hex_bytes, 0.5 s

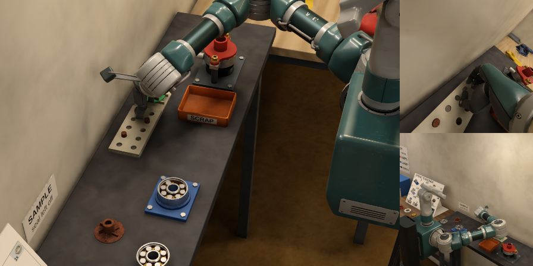R -140 1008 1200, -19 98 3, -9 -5 99, 10, tips 18 29 106, 18 65 107, 6 44 74, -10 40 66, -22 39 60. Camera 1025, 0 67 74, 100 -1 0

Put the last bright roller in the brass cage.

7F080884D800800800F4F8018348008017C0801800800800800800800800800800
